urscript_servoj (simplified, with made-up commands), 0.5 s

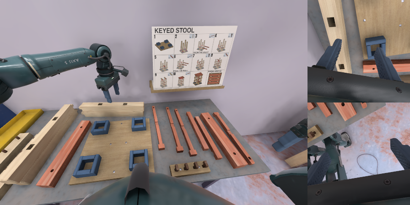R joints 47 135 -47 136 117 -77 23, 199 -431 255, 0 0 -100, -24 -97 0, 110. L joints 101 26 -99 71 -79 90 -68, 558 154 214, -2 1 -100, -93 38 2, 61. Torso joints 298. Base. Head -6 41. Camera 114 -9 535, 76 -8 -65, -11 -99 0
right: servoj([0.8217, 2.3498, -0.8118, 2.3682, 2.0481, -1.3370, 0.3981])
right: rq_move(0)
left: servoj([1.7591, 0.4528, -1.7322, 1.2434, -1.3841, 1.5716, -1.1814])
left: rq_move(113)
set_torso([0.298])
set_base([0.000, 0.000, 0.0000])
set_head([-0.1059, 0.7078])

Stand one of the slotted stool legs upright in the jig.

left: servoj([1.6568, 0.3745, -1.7558, 0.8635, -1.4060, 1.5122, -1.1235])
